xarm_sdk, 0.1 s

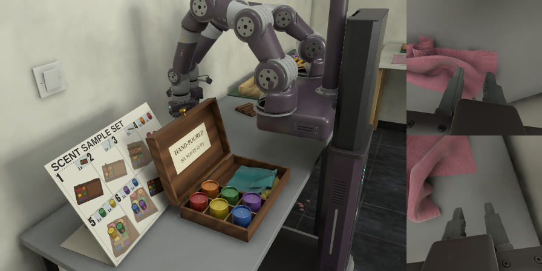R 494 8 85, 0 1 -100, 95 -30 0, 31. L 431 168 89, 0 -1 -100, 59 81 -1, 31. Base. Camera -268 1119 650, 49 -75 -45, -85 -52 -6
right.set_servo_cartesian([494.4, 8.4, 84.9, 180.0, -0.8, 72.5])
right.set_gripper_position(277)
left.set_servo_cartesian([430.8, 168.0, 88.5, -179.6, 0.0, 143.8])
left.set_gripper_position(279)
base.move(0.0, 0.0, 0.0)

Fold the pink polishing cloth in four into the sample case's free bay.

right.set_servo_cartesian([497.5, 37.5, 71.2, 180.0, -1.1, 72.5])
left.set_servo_cartesian([431.8, 186.0, 73.4, -180.1, -0.2, 151.0])
base.move(-0.1, 0.0, 0.0)
